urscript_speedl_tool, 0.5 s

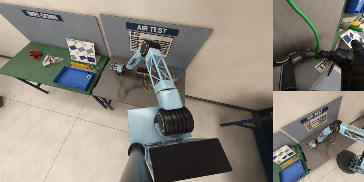R -281 1045 842, -66 66 36, -66 -74 13, 8, tips 0 -19 158, 30 100 175, 0 12 160, -30 95 177. Camera 1092, 0 89 45, 100 0 0

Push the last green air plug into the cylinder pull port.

speedl(in_tool([0.010, 0.005, -0.029, 0.00, -0.01, 0.01]), a=5)
rq_move(228)
set_thumb([0.000, -0.016, 0.004])
set_index([0.000, 0.006, -0.003])
set_middle([0.000, 0.023, 0.006])
set_ring([0.000, 0.007, -0.003])
